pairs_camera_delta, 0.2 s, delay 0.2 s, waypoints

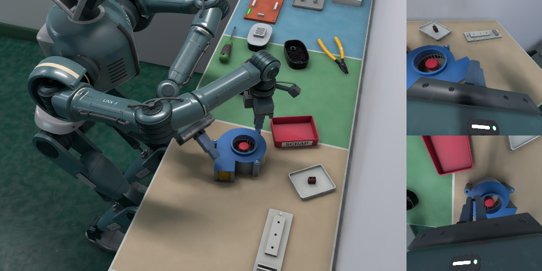R 154 -35 1289, 2 66 75, 10 75 -65, 8. L 30 51 1233, 61 79 -9, -74 52 -42, 0. Base. Camera 1062, -2 -65 -76

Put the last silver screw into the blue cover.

R: position x=+4 y=-9 z=+17 rotation rx=+0.2 ry=-6.7 rz=-8.4 grip=-2 | L: position x=+0 y=+0 z=+0 rotation rx=+0.1 ry=+0.0 rz=+0.1 | base forward=+0 left=+0 turn_left=+0.0
